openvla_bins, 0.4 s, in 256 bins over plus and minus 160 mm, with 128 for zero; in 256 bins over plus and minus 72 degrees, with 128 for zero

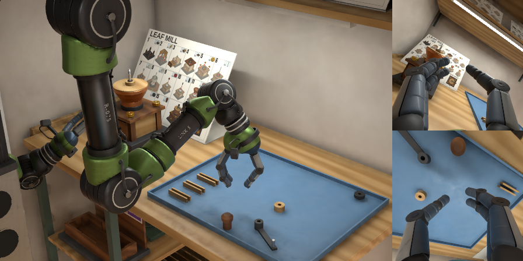R 106 127 1536, -5 90 44, -97 -14 18, 30, tips 0 -24 145, 12 23 147, -12 23 147. L -298 -44 1715, 55 -67 50, 58 -12 -80, 30, tips 0 24 145, 12 -23 146, -12 -23 146. Base. Camera 880, -3 -90 -44

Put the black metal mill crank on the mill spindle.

152 166 95 128 136 128 59 128 128 128 128 128 128 128 128 128 128 128 128 128 128 128 60 128 128 128 128 128 128 128 128 128 128 128 128
